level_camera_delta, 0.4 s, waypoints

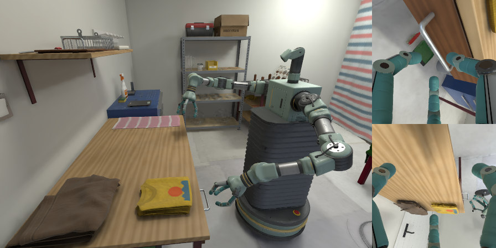R -8 423 1180, -25 89 -39, 74 -9 -66, 125, tips 0 -71 147, 61 35 147, -61 35 147. L 131 647 653, -79 61 6, -62 -78 -6, 45, tips 0 30 147, 26 -15 147, -26 -15 147. Base. Camera 1379, 0 39 92, 100 1 0

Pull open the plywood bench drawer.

R500500500500500500501t500500500i499500500m500500500 L466527502500500500488t500495499i493504498m507504498 B500500500
